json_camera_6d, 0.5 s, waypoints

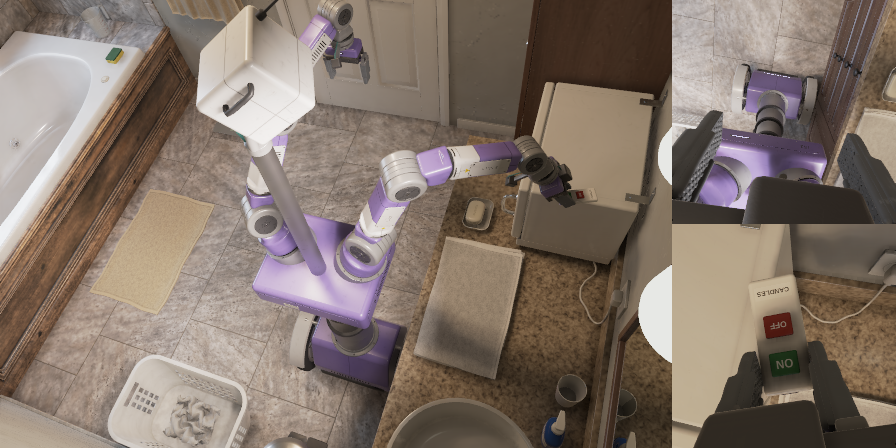R 595 -75 1445, 67 38 64, 0 86 -52, 39. L 39 -428 1612, 18 50 85, 92 21 -32, 94. Camera 2567, -18 -50 -85
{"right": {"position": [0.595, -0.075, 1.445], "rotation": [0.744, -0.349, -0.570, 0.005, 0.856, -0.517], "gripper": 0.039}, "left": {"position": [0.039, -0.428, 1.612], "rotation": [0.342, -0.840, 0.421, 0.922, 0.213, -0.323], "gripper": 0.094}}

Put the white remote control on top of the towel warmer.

{"right": {"position": [0.625, -0.181, 1.511], "rotation": [0.731, -0.435, -0.526, 0.121, 0.841, -0.527], "gripper": 0.029}, "left": {"position": [0.039, -0.428, 1.612], "rotation": [0.342, -0.840, 0.422, 0.922, 0.214, -0.322], "gripper": 0.094}}
